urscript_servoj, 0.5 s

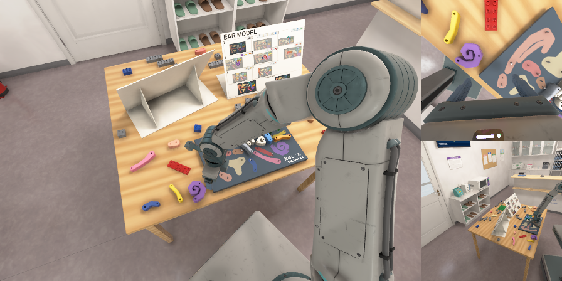R joints -46 44 35 120 -49 32 -2, 177 411 85, 0 -1 -100, 88 48 0, 94. Torso joints 521. Base. Head 48 58. Camera -30 201 788, 35 39 -85, 74 -67 0
servoj([-0.8017, 0.7600, 0.6030, 2.0984, -0.8489, 0.5526, -0.0366])
rq_move(37)
set_torso([0.521])
set_base([0.000, 0.000, 0.0000])
set_head([0.8372, 1.0129])

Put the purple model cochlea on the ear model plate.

servoj([-0.9761, 0.8272, 0.5960, 2.1037, -0.9846, 0.5185, -0.0730])
set_base([0.000, 0.000, 0.0001])
set_head([0.8349, 1.0130])
